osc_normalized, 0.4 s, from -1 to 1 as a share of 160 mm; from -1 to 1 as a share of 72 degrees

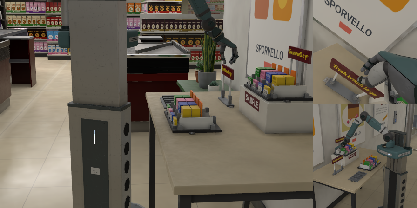R 418 -499 1066, 14 2 -99, 40 -92 4, 16, tips 15 31 124, 21 62 125, 4 63 125. Base. Camera -1697 -817 1348, 92 31 -24, 32 -95 1

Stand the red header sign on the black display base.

[-0.005, -0.007, -0.171, 0.005, 0.005, 0.000, 0.62, 0.000, -0.006, 0.000, 0.000, 0.000, 0.000, 0.000, 0.000, 0.000, 0.000, 0.000, 0.000]
